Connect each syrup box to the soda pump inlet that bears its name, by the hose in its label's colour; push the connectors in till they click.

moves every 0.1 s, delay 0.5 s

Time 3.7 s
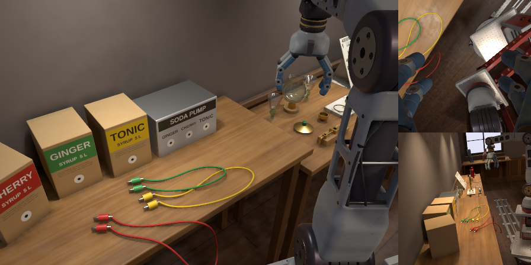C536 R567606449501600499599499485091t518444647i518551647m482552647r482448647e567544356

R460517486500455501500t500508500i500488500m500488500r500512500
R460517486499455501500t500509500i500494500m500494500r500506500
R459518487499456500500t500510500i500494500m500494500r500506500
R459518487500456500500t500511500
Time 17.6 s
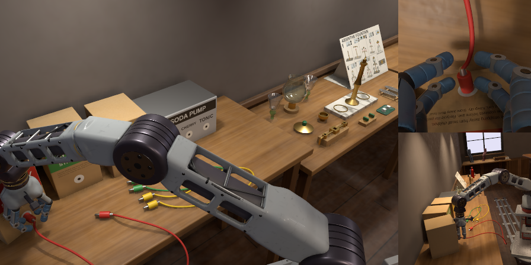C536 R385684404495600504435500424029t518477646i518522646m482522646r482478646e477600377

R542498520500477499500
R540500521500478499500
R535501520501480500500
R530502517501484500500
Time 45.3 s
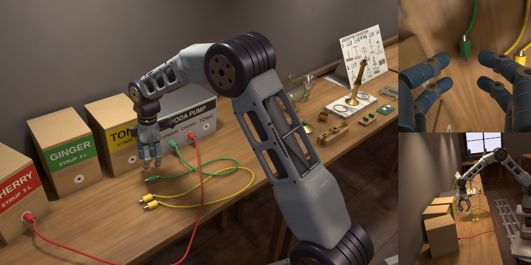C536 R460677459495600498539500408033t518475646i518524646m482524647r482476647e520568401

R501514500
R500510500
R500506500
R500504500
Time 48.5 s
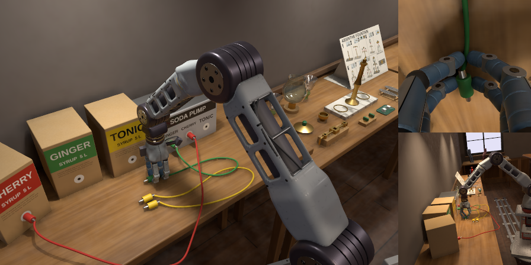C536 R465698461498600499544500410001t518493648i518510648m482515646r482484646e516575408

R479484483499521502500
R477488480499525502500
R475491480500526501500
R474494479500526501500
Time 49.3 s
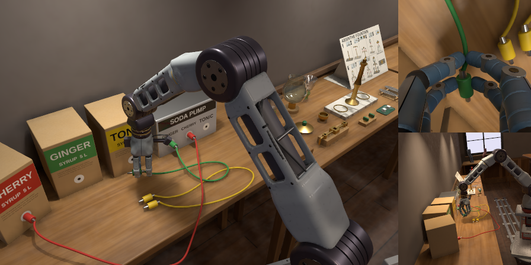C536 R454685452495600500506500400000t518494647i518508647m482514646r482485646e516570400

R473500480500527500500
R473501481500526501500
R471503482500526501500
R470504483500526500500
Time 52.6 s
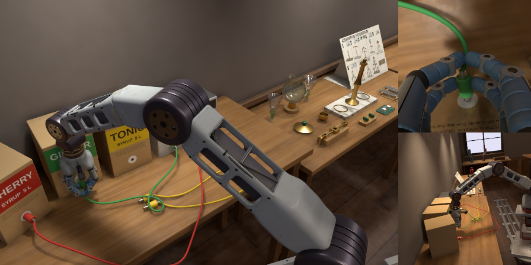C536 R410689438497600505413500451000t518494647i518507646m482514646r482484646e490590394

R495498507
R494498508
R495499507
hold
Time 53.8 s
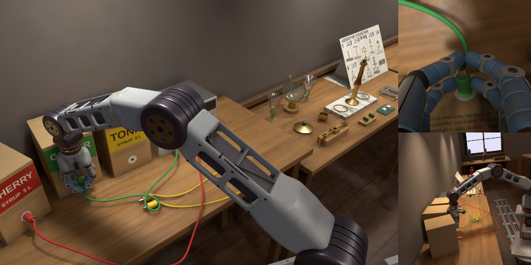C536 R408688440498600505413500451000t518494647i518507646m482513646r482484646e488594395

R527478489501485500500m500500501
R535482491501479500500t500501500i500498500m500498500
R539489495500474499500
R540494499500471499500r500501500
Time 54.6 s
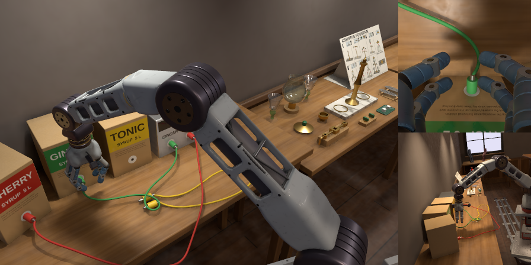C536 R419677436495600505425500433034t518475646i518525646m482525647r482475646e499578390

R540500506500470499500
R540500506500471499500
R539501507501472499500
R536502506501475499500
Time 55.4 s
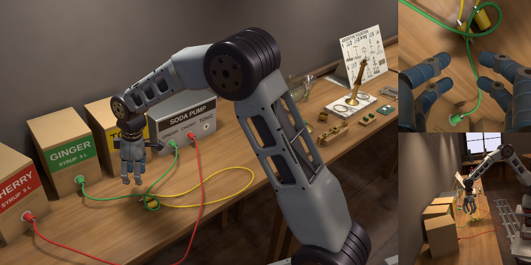C536 R454675438493600501503501400032t518476646i518524646m482524646r482476646e521561389

hold
hold
hold
R504506499500501499500t500503500i500497500m500497500r500503500
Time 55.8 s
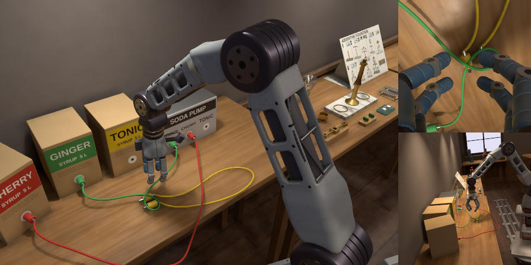C536 R467676440494600499534501406032t518476646i518524646m482524646r482476646e528558389

R509513499500503498500t500504500i500496500m500495500r500504500
R513520498500505497500t500504500r500504500
R516525498501505496500t500504499i500495499m500494498r500505499
R515527498501504497500t500514495i500480493m500480492r500520493
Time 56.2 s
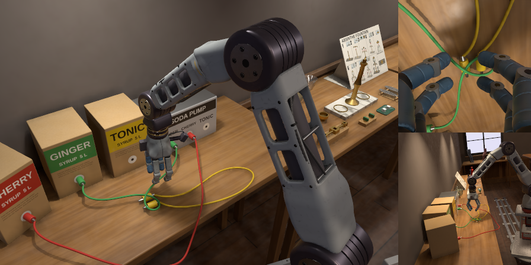C536 R469676441494600499538501408032t518476646i518524646m482524646r482476646e529558389

R513527497500503498500t500500501i500499501m500500501r500500501
R509524498500502499500t500505499i500492498m500492498r500509498
R505519500t500493503i500509504m500510504r500491504
R502514500i500507502r500493502
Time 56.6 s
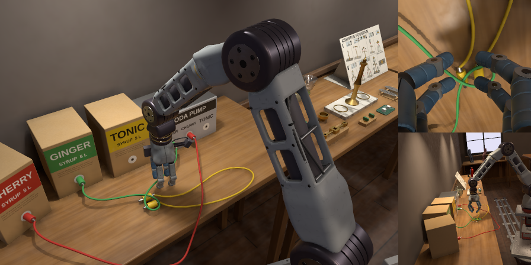C536 R473681440497600499535500406025t518480646i518521646m482520646r482479646e528559390

R501510500r500492502
R500507500
R500505500i500501500
hold
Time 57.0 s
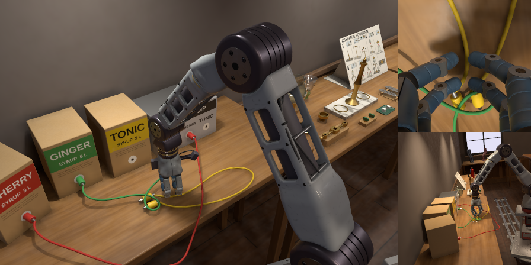C536 R478692439500600500530500405011t518485645i518512645m482512645r482488645e525561394

hold
hold
Rt500504500i500497500m500496500r500504500
Rt500506500i500495500m500495500r500505500
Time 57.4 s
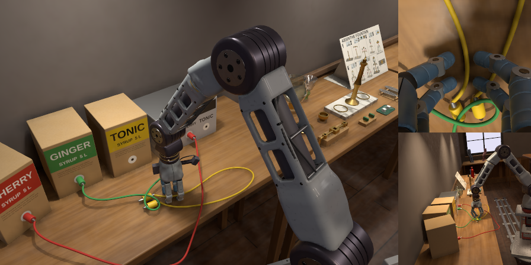C536 R479697439500600500530500405022t518481647i518519647m482518647r482481647e524563396

Rt500506500i500495500m500495500r500505500
Rt500506500i500495500m500495500r500505500
Rt500506500i500495500m500495500r500505500
Rt500506500i500495500m500495500r500505500
R500499500t500506500i500495500m500495500r500506500
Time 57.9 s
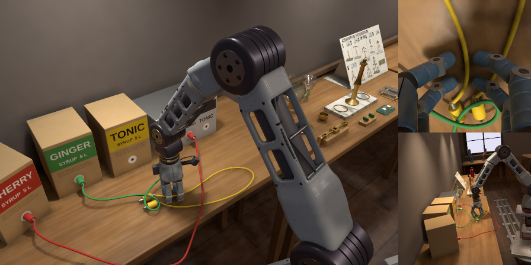C536 R479698439500600500530500405019t518483647i518518647m482517647r482483647e523563396

R501499501t500506500i500494500m500494500r500506500
R505499503t500507499i500493499m500493499r500507499
R510500506t500506499i500492499m500492499r500508499
R517500510500499500500t500506497i500494497m500494497r500506497
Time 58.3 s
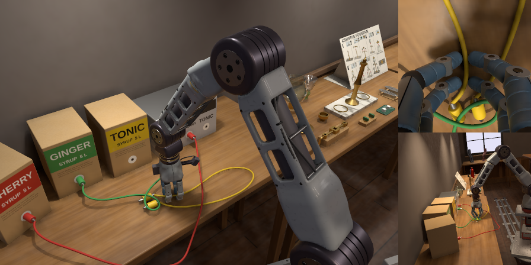C536 R479698439500600500530500405005t518491647i518512647m482511647r482489647e523563396

R522500514500497500500t500520490i500474487m500474487r500526487
R525500515500496500500t500532479i500458471m500458470r500542470
R524500515500496500500t500540470i500449457m500449456r500551456
R519500512500496500500i500449458m500449457
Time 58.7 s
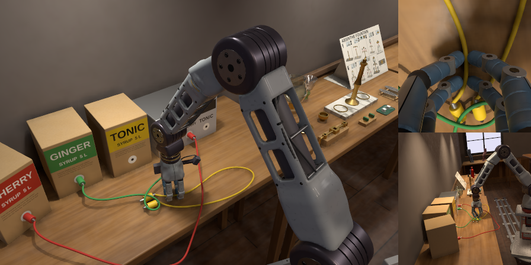C536 R480697440500600500530500405003t518493649i518511648m482510648r482490648e524563396

R513500509500496500500t500539471r500550457
R507500505
hold
hold
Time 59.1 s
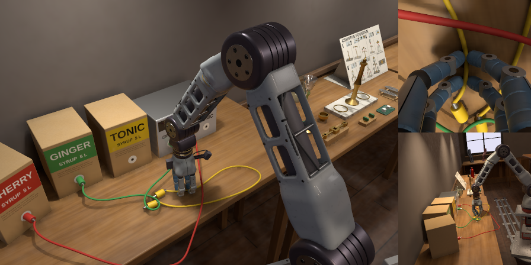C536 R489697446500600500534500406001t518494648i518510648m482510648r482491648e528562399

hold
Rt500536474i500453463m500452462r500547462
Rt500518487i500472482m500471481r500529481
Rt500493497i500501496m500500496r500499496
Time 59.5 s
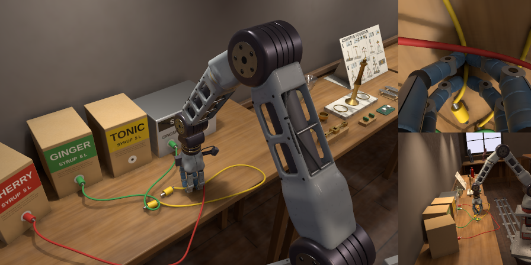C536 R494697449499600499538500408000t518494648i518510648m482510648r482491648e531562401

Rt500483498i500514499m500514498r500486498
Rt500482499i500517500m500516499r500483499
Rm500515501r500485501
Rt500497501i500506501m500506501r500494501
Ri500501501m500501501
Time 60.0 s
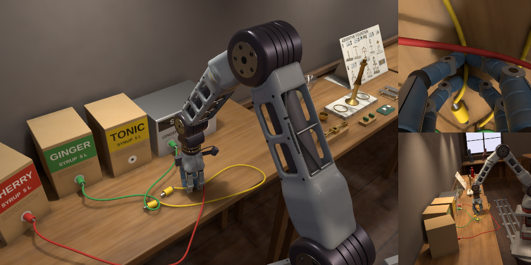C536 R494697449500600499538500408001t518493648i518510648m482510648r482491648e531562401

Ri500499500r500501500
Rt500501500m500499500
R500499500r500501500
R500498500
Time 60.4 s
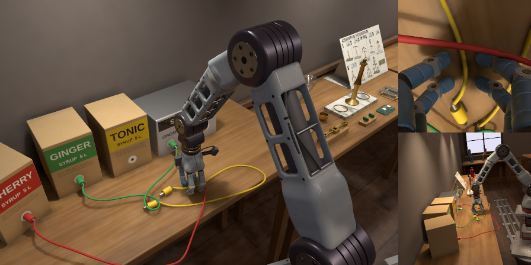C536 R494697449500600500538500408033t518475646i518524646m482523646r482476646e531562401

R498495499
R493488498501499500500
R485481497501497499500
R477477495501495497500
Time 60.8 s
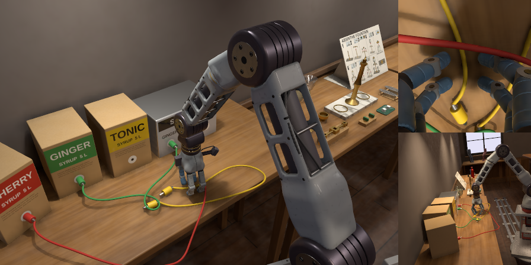C536 R494697449500600499538500408032t518476647i518524647m482525647r482475646e531562401

R472480494501493497500
R472484494501492497500
R477490495501493497500
R483494496501494497500
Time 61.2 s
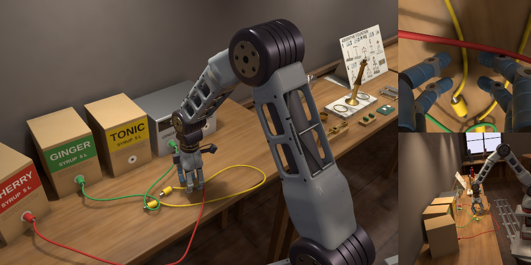C536 R492694449500600500539501408032t518476647i518524646m482524647r482476647e532561399

R490497497501496498500
R495499499
R499500500
hold
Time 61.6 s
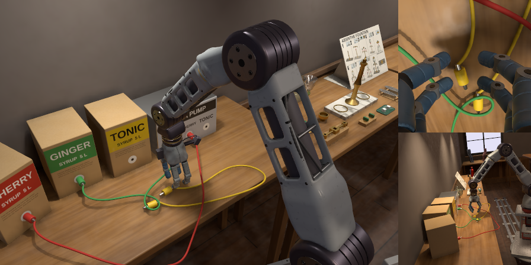C536 R481686446504600502548500412032t518476647i518524646m482524647r482476647e528560394

hold
R502505501499502503500
R503511503497503506500
R504518504497503506500
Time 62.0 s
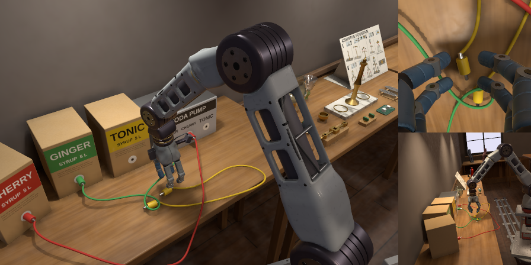C536 R477684446507600504552500415032t518476647i518524646m482524647r482476647e526561393

R503522504498502505500
R502520502
R501516501
R499512500
R499508500
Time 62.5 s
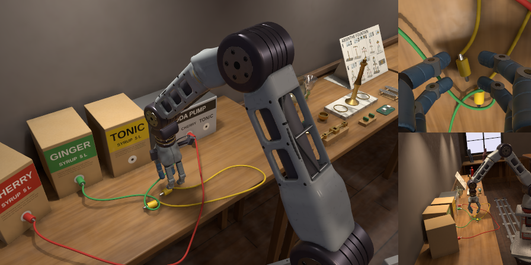C536 R478687446502600502550500414032t518476647i518524646m482524647r482476647e526561394

R500505500
R500504500
hold
hold
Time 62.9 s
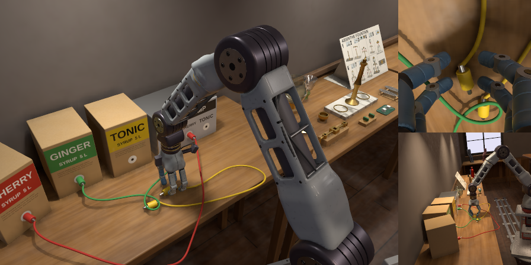C536 R479695447498600500549501413032t518476647i518524646m482524647r482476647e525564399

hold
R500500500499500500500t500504500i500497500m500496500r500503500
Rt500506500i500496500m500495500r500505500
Ri500496500m500495500
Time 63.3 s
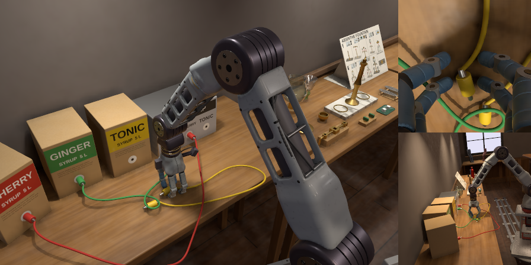C536 R479698447498600500549501413032t518476647i518524646m482524647r482476647e524565400

R500500500500500501500t500506500i500496500m500495500r500505500
Rt500505500i500496500m500495500r500505500
Rt500505500i500496500m500495500r500505500
Rt500505500i500495500m500499500r500500499
Rt500505500i500495500
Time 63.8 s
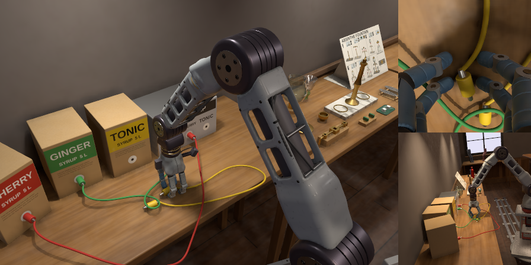C536 R479698447498600499549500413027t518479647i518522646m482522647r482478647e524566400

Rt500505500i500495500r500500499
Rt500505500i500495500
R500500500t500505500i500494500r500500501
Rt500506499
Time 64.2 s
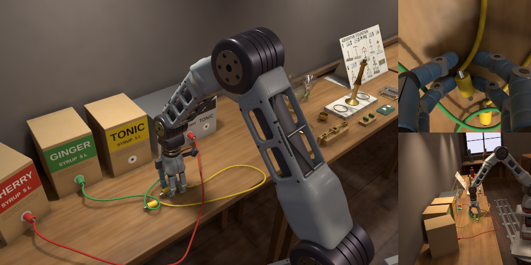C536 R478698447497600499549500413018t518485647i518519646m482517647r482482647e524565400

Rt500507499i500493499
Rt500503499i500492499
Rt500515492i500478490m500480492r500521492
Rt500528482i500460475m500462479r500539479
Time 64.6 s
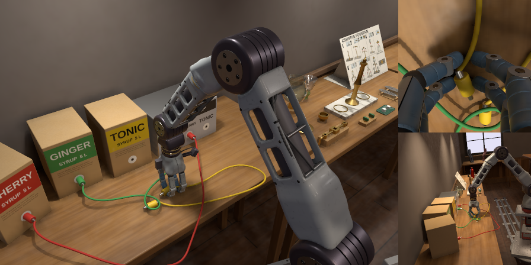C536 R479698447497600499549500413007t518492647i518515647m482517647r482480646e524565400

Rt500537472i500450460m500452465r500548465
R500497500t501536473i500451461r500546466
R501491500t501535474r500545467
R502484502500502501500r500544469
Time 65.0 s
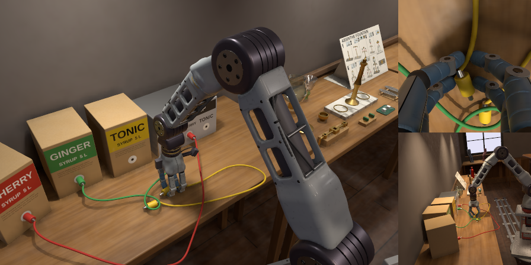C536 R479697447498600499549500413005t518493648i518514648m482518647r482480647e524565400

R505477505500505501500
R509472510499510501500
R513470515499515501500
R518472520499519501500
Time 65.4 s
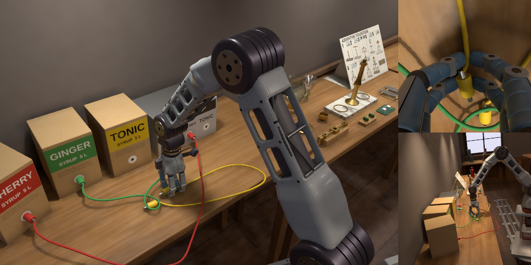C536 R479697447497600499549500413001t518495646i518512647m482515646r482485645e524565400

R521476524499523501500
R523481526500525501500
R524486526500526500500
R524490527500526500500
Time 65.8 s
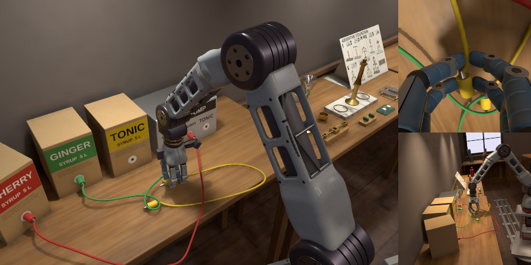C536 R480690448496600499544501410001t518495646i518512647m482515646r482485645e529561397

R523494528500526500500
R523496528500527500500
R524497528500527500500
R524500529500526500500
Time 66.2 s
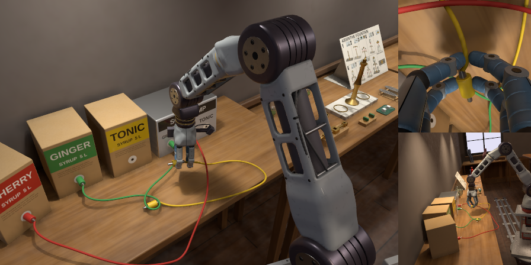C536 R489678459494600499510500401001t518495646i518512647m482515646r482485645e537558397

R523502529500526500500i500452462
R522504530500526500500
R522506530500526500500
R521510532500526499500
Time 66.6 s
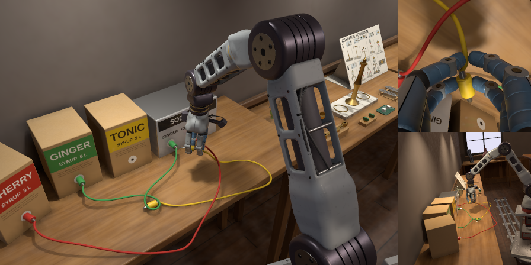C536 R499674471494600502471500404001t517495646i518512647m482515646r482485645e541559401

R520513534501525499500
R515517534501522500500
R510519531501518500500
R504519525500512500500
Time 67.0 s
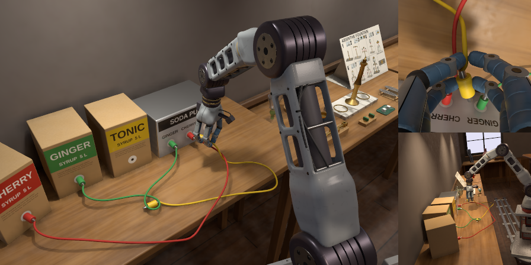C536 R509675483494600503436499423001t517495646i518512647m482515646r482485645e544562407

R499517519500507500500
R497513514501504500500
R496509509
R497505505
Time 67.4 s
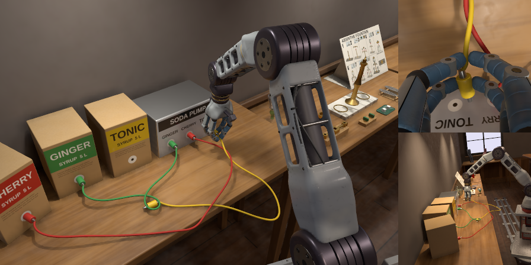C536 R517679496496600505414500448001t517495646i518512647m482515646r482485645e546569417

hold
hold
hold
hold
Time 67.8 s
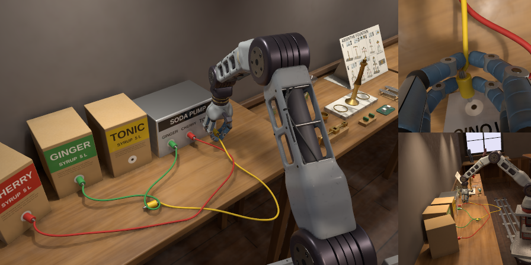C536 R518687506497600505407499463001t517495646i518512647m482515646r482485645e544576425

hold
R500500502500497500500
R500500504499494499500
R500500504499493499500
